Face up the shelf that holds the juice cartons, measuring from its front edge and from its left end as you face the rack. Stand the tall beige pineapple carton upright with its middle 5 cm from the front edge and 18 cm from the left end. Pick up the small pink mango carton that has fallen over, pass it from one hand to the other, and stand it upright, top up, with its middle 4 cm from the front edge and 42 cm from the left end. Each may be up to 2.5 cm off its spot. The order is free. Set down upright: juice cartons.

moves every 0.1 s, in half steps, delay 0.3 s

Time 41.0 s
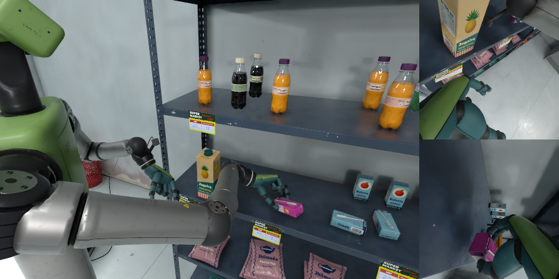C526 R561645412561556444573488567040t516519624i524574625m506574625r490543556l478541551e498598341 L458637410512556418427449455083t515502625i523404627m506404626r490460566l479461560e361624477

R479500482473488479500e504498490 Lt500487501i500498499m500506499r500500498l500500498
R479500482473490479500e505496493 Lt501478501i500503501m500510500r500500497l500500497
R481500483473490477500e503498492 Lt500504499i501498498m500498500r500500501l499500500
R481500483473490477500 Lt500512499i501495498r500500502l500500502
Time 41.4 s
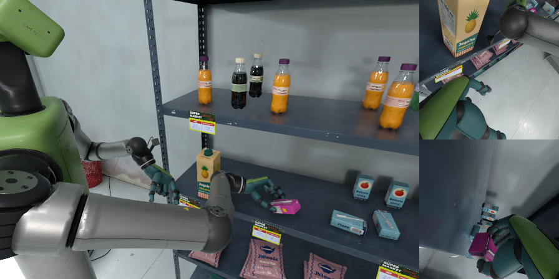C526 R557644409573534441565491575040t516519624i524574625m506574625r490543556l478541551e498599339 L458637410512556418427449455082t515501625i523403627m506405625r490460566l479461560e361624477

R479500482473488479500 Li501496498m500493500l500500502
R479498482473488479500 L502500500i500500499
R481498481473490477500t500523494l500501500 L512496498502498498500
R481500481473490477500 L529490495505494495500
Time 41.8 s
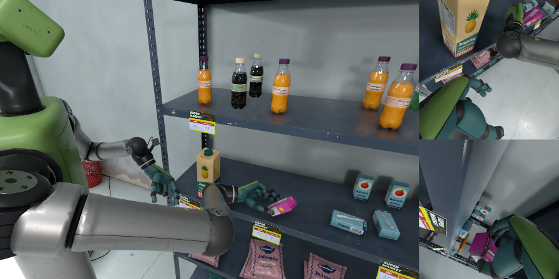C526 R553643405582509443557497582040t516519624i524574625m506574625r490543556l478541551e499599337 L458637410512556418427449455081t515500625i524402626m506405625r490460566l479461559e361624477

R481500481475490480500 L554482493508488489500
R481500481475490480500e500510478 L575478490511486484500
R483500479473490479500e500510476 L585474486513484480500
R481500479473488479500 L592472485513482480500
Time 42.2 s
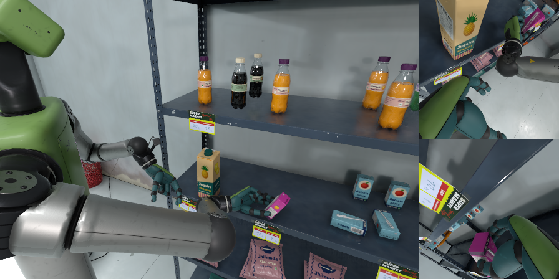C526 R548642401586484451550505586039t515519624i524574625m506574625r489543556l478542551e500599334 L463635409516557420427452451085t515503624i524403625m506404625r490460566l479461560e368628474

R483498481473488477500e504502476 L594470485514480478500
R483500481473488477500e501510470 L596470485516480478500
R483500479475490480500e500512465 L596472485515480480500
R483498479477490480500e500510464 L596472483513480480500
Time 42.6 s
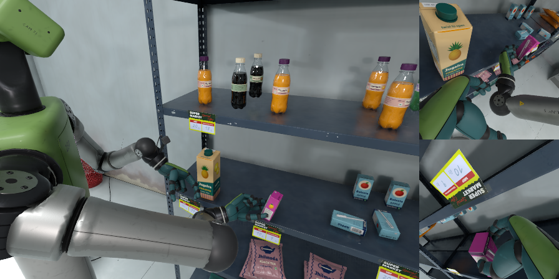C526 R544641397585462464544515589039t515519624i524574625m506574625r489543556l478542551e500600328 L483629407534561428428468438085t515503624i524403625m506404625r490460566l479461560e386635464

R487498484481492483500e499508469 L596474485511480486500
R490498488484494487500e500506478 L597474490505478493500e587488454
L596478494498478502500e599464480
L592480497494480509500e601442503
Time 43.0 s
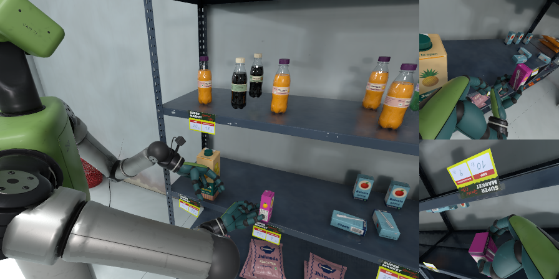C526 R540640394580444480540525588039t515519624i524574625m506574625r489543556l478542551e500602321 L504623404553561441434485426085t515503624i524403625m506404625r490460566l479461560e405637453

L577482501494482509500e582450495
L553486501495486507500e554470483
L527494498
R500500500 L510498502498498502500
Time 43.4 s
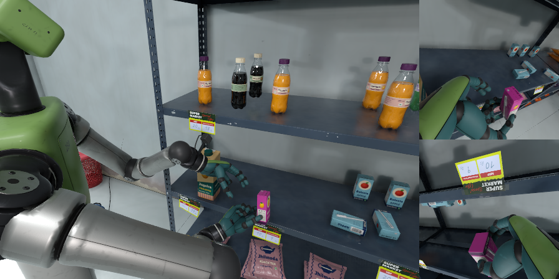C526 R539640393578440484539528587039t515519624i524574625m506574625r489543556l478542551e500603320 L525618404560562449447483417085t515503624i524403625m506404625r490460566l479461560e425627450

hold
hold
L507506493t500498500i500503500m500503500
L517514485500500502500t500495500i500506500m500505500
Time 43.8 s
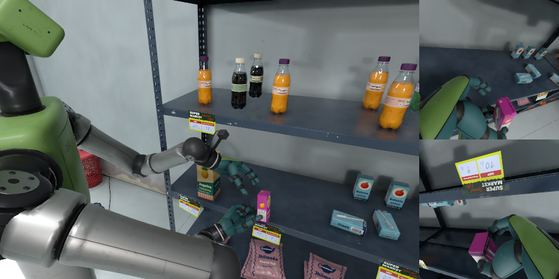C526 R539640393578440484539528587039t515519624i524574625m506574625r489543556l478542551e500603320 L530617404560562450451479415085t515503624i524403625m506404625r490460566l479461560e428626448

L526522476m500505500
L533526473t500496500i500505500m500505500
L528526476500498502500t500496500
L521522481t500492500i500505500m500504500r500500499l500500499
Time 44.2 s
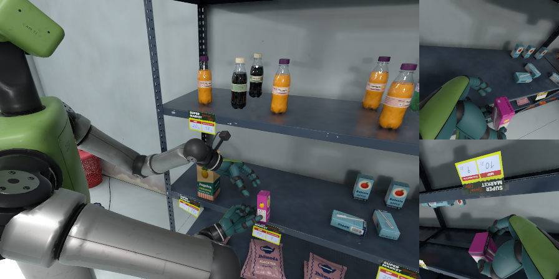C526 R539640393578440484539528587039t515519624i524574625m506574625r489543556l478542551e500603320 L533619401560563450452478415078t515500625i524408625m506407625r490460566l479461560e430626445

L516518487t499499500i500501500m500501500r499500500l501500500
L512512490t500495500i500503500m500503500
L507506495t500502500i500499500m500499500r500500501
Li500499500
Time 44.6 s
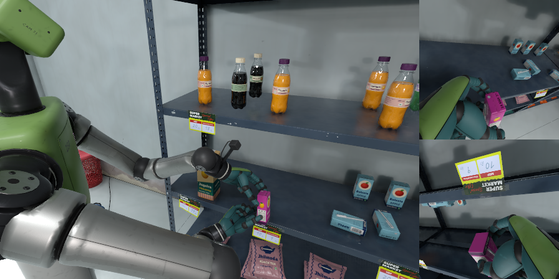C526 R539640393578440484539528587039t515519624i524574625m506574625r489543556l478542551e500603320 L539625396559563450453478415066t515493625i524413625m506412625r490460566l479461559e433625440

hold
hold
Lt500498500i500503500m500503500
Lt500496500i500506500m500505500
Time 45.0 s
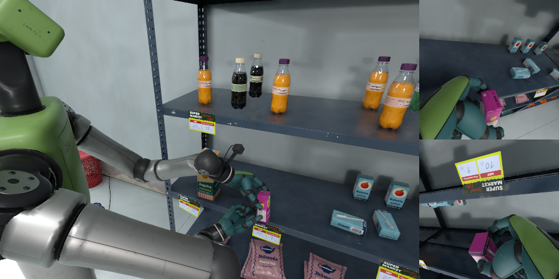C526 R539640393578440484539528587039t515519624i524574625m506574625r489543556l478542551e500603320 L540626396559563450452478415068t515495625i524412625m506411625r490460567l479461560e433625439

Lm500505500
Lt500496500i500505500m500505500
Lt500496500i500505500m500505500
Lt500496500i500500501m500505500
Lt500496500i500499500m500499500
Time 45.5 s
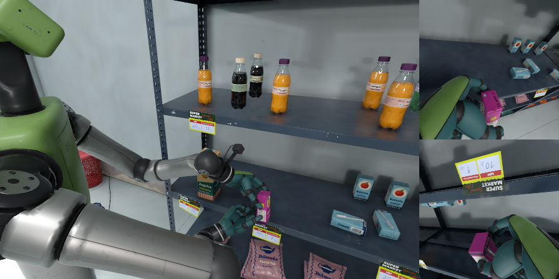C526 R539640393578440484539528587039t515519624i524574625m506574625r489543556l478542551e500603320 L540626396559563450453478415059t515491625i524417625m506417625r490460567l479461560e433625439

L498500498t500496500m500499500
Lt500496500
Lt500496500
Lt500496500
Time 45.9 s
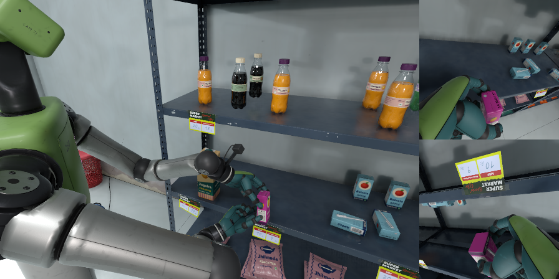C526 R539640393578440484539528588039t515519624i524574625m506574625r489543556l478542551e500603320 L540626396559563450453478415054t515486625i524417625m506417625r490460567l479461560e433625439

Lt499496500
Lt499496500
Lt500496500
Lt500496500
hold
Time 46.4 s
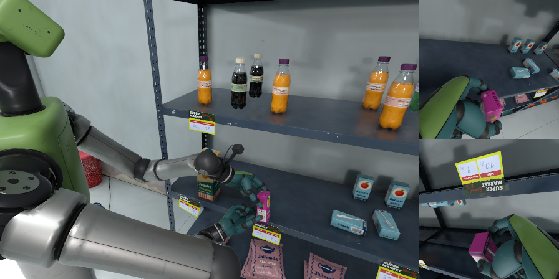C526 R539640393578440484539528588039t515519624i524574625m506574625r489543556l478542551e500603320 L540626396559563450453478415049t515481625i524417625m506417625r490460567l479461560e433625439

Lt500496500
Lt500496500
Lt500496500
Lt500499500
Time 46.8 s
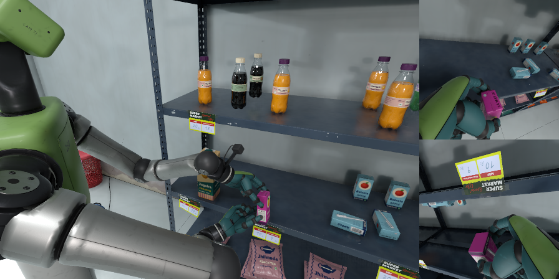C526 R539640393578440484539528588039t515519624i524574625m506574625r489543556l478542551e500603320 L540626396559563450453478415045t515477625i524417625m506417625r490460567l479461560e433625439

Lt500493498i500505500m500505499r500500499l500500499
Lt501485495i499509499m500509498r500500497l500500498
Lt502478493i499513499m500512498l500500497
Li499512499r500500497
L500500500m499512498r500500497l501499497
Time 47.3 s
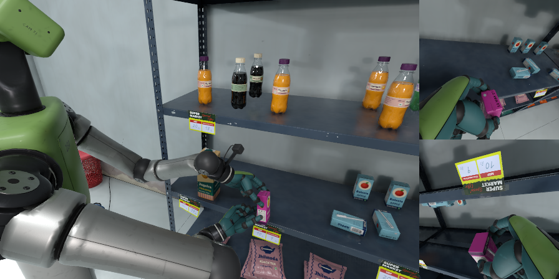C526 R539640393578440484539528588039t515519624i524574625m506574625r489543556l478542551e500603320 L540626396559563450453478415041t515473624i524418625m506417625r490460565l479461559e433625439

Lr500500497
Lr500500497l501499498
Rt501518496i499491498m500492498 Lr500500497l500500498
Rt500506499i500497499m500497499
Rt500499500i500501500m500501500 Lr500499497l500500498
Rt500499500i500502500
Rt500499500i500502500m500502500
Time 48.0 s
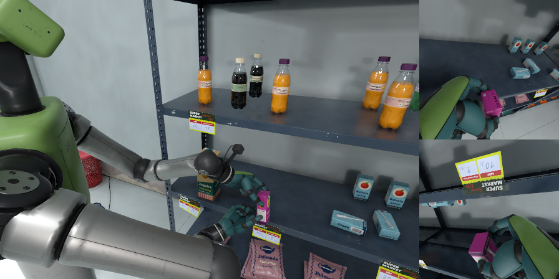C526 R539640393578440484539528587041t515518624i524574625m506574625r489543556l478542551e500603320 L540626396560563450453478415040t515473624i524418625m506418625r490460559l479460553e433625439

Rt500498500i500502500m500503500 Lr499499499l500499499
Rt500495500i500506500m500506500r500499501l500499501
Rt500489500i500511500m500510500r500499502l500500503
Rt500491500i500510500m500509500r500498506l501499504 Lr500499499l500499499
Rr500499504l501498506
Rr500499506
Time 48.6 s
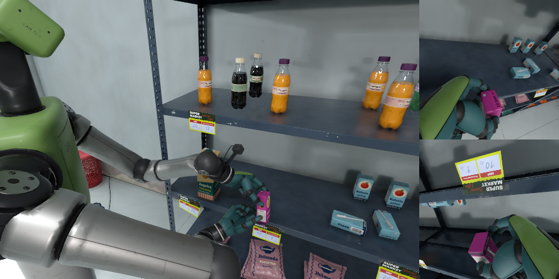C526 R539640393578440484539528587051t515514624i524579625m506580625r490543556l477542551e500603320 L540626395559563450453478415040t515473624i524418625m506418625r490459557l478459552e433626439

Rr500499505l500500502
Rl501500502
hold
R498502500r500500501l501499502
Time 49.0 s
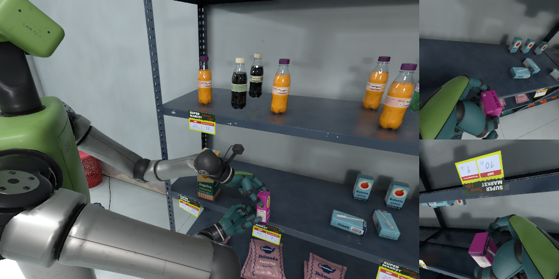C526 R539640393578440484539528587066t515506624i524587625m506587625r490541563l478540557e500603320 L540626396559563450453478415040t515473624i523418625m506418625r490458556l478458551e433626439

R491506503
R481514505
R469524505e482532499
R457530501e475542494 L500500502
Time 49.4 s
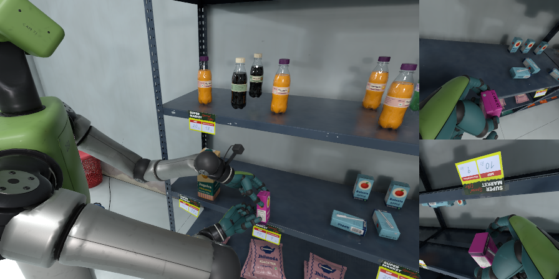C526 R538641393578440484539528587066t515506624i524587625m506587625r490540566l479539559e500603320 L540626395559563450453478415040t515473624i523418625m506418625r490458556l478458551e433625439

R456530483e479536482 L503502509502496500500
R461522465e482530461 L505506519506490501500
R467514444e489518445 L511510532512484502500
R471508430e491510434 L513514545516478503500
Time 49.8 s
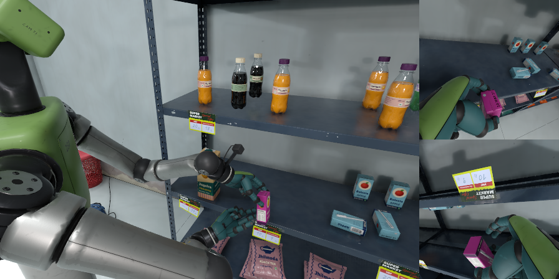C526 R529647391578440484539528587066t515506624i524587625m506587625r490540566l479539559e495611318 L540626397560564452454479414040t515473624i523418625m506418625r490458556l478458551e433625439

R480504438e488510435 L516516551517474505500
R484504451e490506452 L517516554519470505500
R492502474e496502477 L518518552519472505500
R497500493 L515522547517476505500e517484497
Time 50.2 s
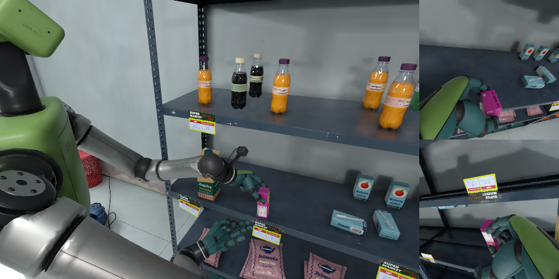C526 R524648378579440484539528588066t515506624i524587625m506587625r490540566l479539559e493614305 L544630408565570471471488405040t515473624i523418625m506418625r490458556l478458551e435624439

L510530536514480502500e515482507
L507536521508488501500e511486510
L504534513504494501500e503494507
L501530504
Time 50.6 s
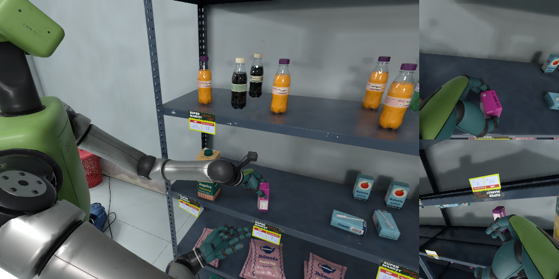C526 R523648376578440484539528588066t515506624i524587625m506587625r490540566l479539559e492614302 L546635417566574489486498401040t515473624i523418625m506418625r490458556l478458551e439620438

L498522500
L498516500
hold
hold
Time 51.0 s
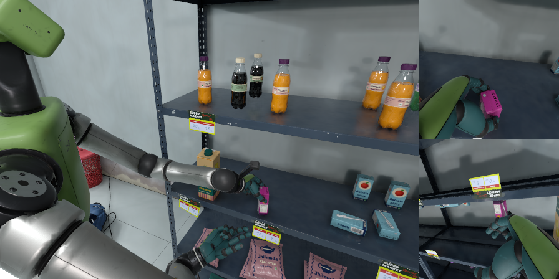C526 R523648376578440484539528587066t515506624i524587625m506587625r490540566l479539559e492614302 L547641418566574492489500401040t515473624i523418625m506418625r490458556l478458551e439620438

Lt500485496i499508499m500508498r500499500
L500502502t500495499i500503500m500503500
L499502504t500501500i500499500m500499500r500501500
L499502506t500501500i500498500r500501500
Lt500501500i500498500m500498500
L499500504t500501500i500497500m500497500
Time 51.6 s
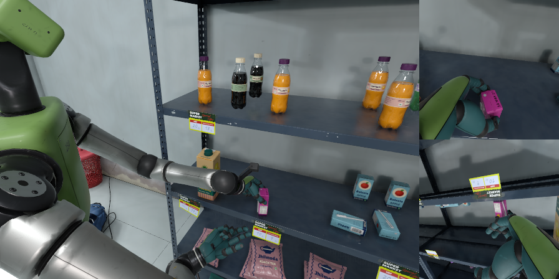C526 R523648376578440484539528587066t515506624i524587625m506587625r490540566l479539559e492614302 L547642419566574492488500401042t516475624i524418625m506418625r490457556l478458551e439620439

L489500502499496496500t500507500i500495500m500494500r500500501l500501501
L474502500500490490500t499520500i500490500m500489500r500502503
L456500495501488482500t499524500i500487500m500487500r500501506l501502505
L447494489502488476500t500517500i500491500m500491500r500501504l501501504
